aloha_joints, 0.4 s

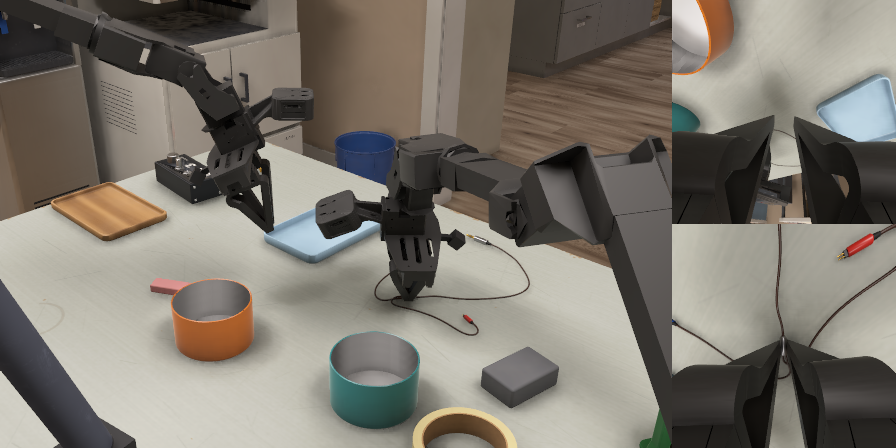R joints 50 49 55 -1 65 -76, 449 -18 13, 14 14 -98, -79 -58 -19, 5. L joints 45 9 106 5 42 -10, 375 137 100, 23 -32 -92, 79 62 -1, 18. Camera -248 -401 512, 73 51 -45, 57 -82 0
[0.786, 0.162, 1.847, 0.090, 0.733, -0.170, 0.27, 0.868, 0.848, 0.955, -0.022, 1.142, -1.330, 0.08]

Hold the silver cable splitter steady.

[0.786, 0.162, 1.847, 0.090, 0.733, -0.170, 0.27, 0.869, 0.850, 0.946, -0.016, 1.158, -1.331, 0.31]
